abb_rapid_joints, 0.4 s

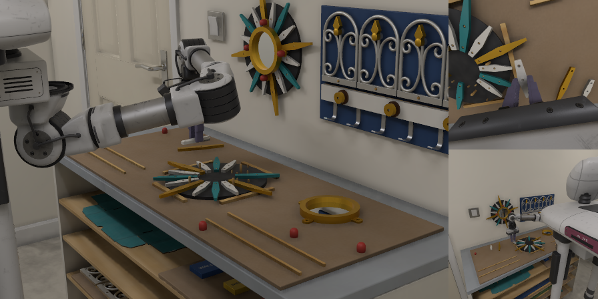R joints 28 100 -81 107 -77 96 -110, 662 213 85, 0 0 -100, -18 98 0, 18. Torso joints 575. Base. Camera 9 -1401 569, 40 87 -29, 91 -42 -3
MoveAbsJ [27.8,100.2,-80.7,106.6,-77.3,95.8,-110.3], vmax, fine, tool0;
g_MoveTo 17.6;
Set_torso [574.6];
Set_base [0.0,0.0,0.0];

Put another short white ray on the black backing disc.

MoveAbsJ [39.1,98.3,-80.4,105.1,-79.3,97.4,-115.5], vmax, fine, tool0;
g_MoveTo 0.0;
Set_torso [573.3];
Set_base [0.1,-0.1,0.0];
